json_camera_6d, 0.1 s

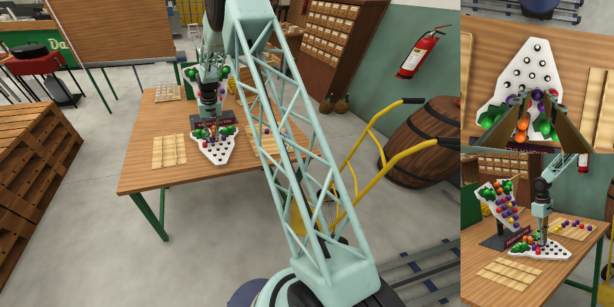R -111 -104 1076, 0 71 70, -97 16 -17, 33. Camera 1591, 0 -71 -70
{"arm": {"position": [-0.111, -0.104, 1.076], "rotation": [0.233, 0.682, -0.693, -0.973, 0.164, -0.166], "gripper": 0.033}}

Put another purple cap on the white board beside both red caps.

{"arm": {"position": [-0.111, -0.102, 1.078], "rotation": [0.234, 0.683, -0.692, -0.972, 0.163, -0.168], "gripper": 0.000}}
